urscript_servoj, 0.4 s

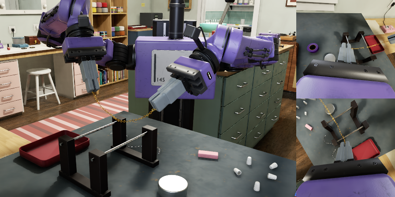R joints 127 51 72 87 86 85 -22, 610 -236 1037, 43 27 -86, 54 -84 0, 3. L joints 105 8 84 47 113 51 -40, 722 -76 1036, 46 -72 -53, -84 -54 1, 3. Torso joints 606. Camera 1292 -83 1225, -95 -2 -30, -3 100 1
servoj([2.2137, 0.8955, 1.2548, 1.5246, 1.4983, 1.4879, -0.3882]) # right
rq_move(246) # right
servoj([1.8372, 0.1436, 1.4737, 0.8223, 1.9729, 0.8823, -0.6966]) # left
rq_move(247) # left
set_torso([0.606])

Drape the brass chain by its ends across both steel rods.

servoj([2.2077, 0.8858, 1.2509, 1.5040, 1.4925, 1.4791, -0.3828]) # right
rq_move(255) # right
servoj([1.8188, 0.1193, 1.4875, 0.7807, 1.9781, 0.8661, -0.7186]) # left
rq_move(255) # left
